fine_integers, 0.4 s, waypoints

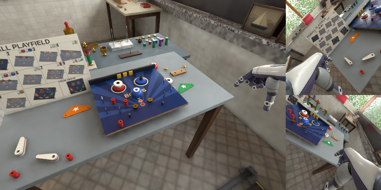R 383 -445 1007, 0 0 -100, 99 10 0, 72, tips 15 -12 123, 16 106 123, 6 43 79, -10 40 66, -21 39 59. L 378 442 1006, 0 0 -100, -99 10 0, 72, tips 15 13 123, 15 -106 124, 6 -43 75, -10 -40 66, -22 -39 59. Base. Head -13 44. Camera 130 -18 1335, 70 -16 -70, -22 -98 0
38255,-44530,100728,-21049,-23296,-48,7181,1479,-1242,12270,1607,10582,12342,559,4296,7863,-978,4022,6630,-2109,3931,5947,37757,44188,100618,21055,-23311,-2,7235,1501,1284,12280,1512,-10557,12372,604,-4345,7482,-1005,-3993,6609,-2151,-3913,5937,0,0,0,-2210,7687

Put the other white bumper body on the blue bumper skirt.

38222,-44493,100723,-20954,-23374,61,9600,1463,-1267,12336,2307,10582,12442,597,10026,12496,-974,4037,6611,-2051,3921,5960,37663,44151,100604,21054,-23309,-8,7158,1486,1276,12290,1496,-10580,12374,602,-4328,7497,-1013,-3996,6607,-2055,-3862,5967,16,-71,3,-2210,7687
